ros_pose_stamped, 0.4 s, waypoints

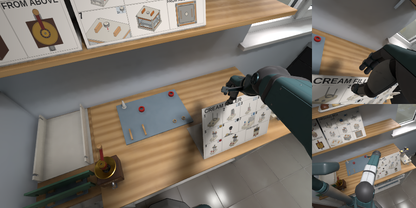R 354 498 324, 0 0 -100, 53 85 0, 37, tips 15 21 124, 22 72 125, 4 73 125. Base. Head 72 54. Camera -39 242 787, 18 55 -81, 95 -31 0
pose: {position: {x: 0.3544, y: 0.4981, z: 0.3236}, orientation: {x: 0.277, y: 0.961, z: -0.001, w: 0.001}}
gripper: {position: 0.0366}
thumb: {thumb_x: 0.0155, thumb_y: 0.0207, thumb_z: 0.1245}
index: {index_x: 0.0216, index_y: 0.0720, index_z: 0.1252}
middle: {middle_x: 0.0044, middle_y: 0.0726, middle_z: 0.1251}
base: {forward: 0.0000, left: 0.0000, turn_left: 0.000}
head: {pan: 1.251, tilt: 0.948}

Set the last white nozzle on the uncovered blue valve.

pose: {position: {x: 0.3562, y: 0.4975, z: 0.3222}, orientation: {x: 0.277, y: 0.961, z: -0.001, w: 0.000}}
gripper: {position: 0.0371}
thumb: {thumb_x: 0.0156, thumb_y: 0.0206, thumb_z: 0.1245}
index: {index_x: 0.0216, index_y: 0.0717, index_z: 0.1251}
middle: {middle_x: 0.0045, middle_y: 0.0725, middle_z: 0.1252}
base: {forward: -0.0010, left: 0.0000, turn_left: 0.045}
head: {pan: 1.248, tilt: 0.948}
